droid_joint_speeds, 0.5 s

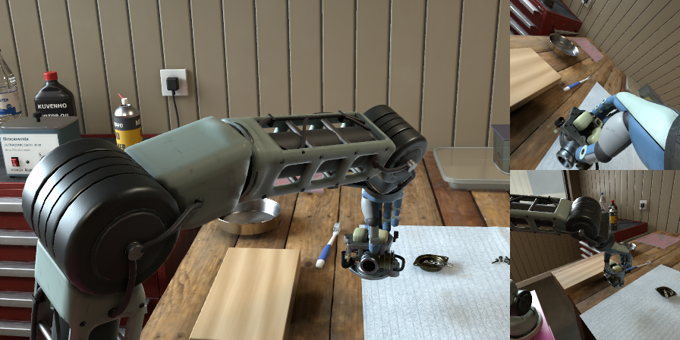R joints -49 -16 -90 99 12 54 -51, 632 -451 133, 0 -1 -100, 100 1 0, 56, tips 13 6 105, 18 73 105, 3 77 105, -11 71 102, -23 70 92. Camera -267 -422 561, 93 16 -33, 16 -99 -5

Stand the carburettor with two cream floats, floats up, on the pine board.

[0.82, -0.15, 1.21, 0.34, -0.28, -0.12, 0.53, 0.48, 0.000, 0.000, 0.000, 0.000, 0.000, 0.000, 0.000, 0.000, 0.000, 0.000, 0.000, 0.000, 0.000, 0.000, 0.000]
